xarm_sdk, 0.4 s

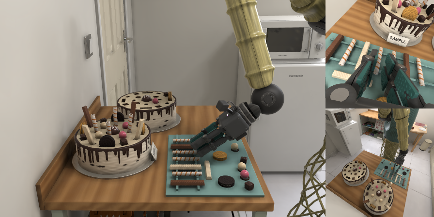R 660 -11 67, 75 -25 -61, -32 -95 0, 18. Base. Camera 1003 798 512, -26 -90 -35, -96 28 -2
arm.set_servo_cartesian([659.8, -10.6, 66.6, -179.9, -52.1, -18.6])
arm.set_gripper_position(137)
base.move(0.0, 0.0, 0.0)

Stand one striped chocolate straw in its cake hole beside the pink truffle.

arm.set_servo_cartesian([667.4, -13.1, 45.4, -179.8, -52.2, -18.6])
arm.set_gripper_position(68)
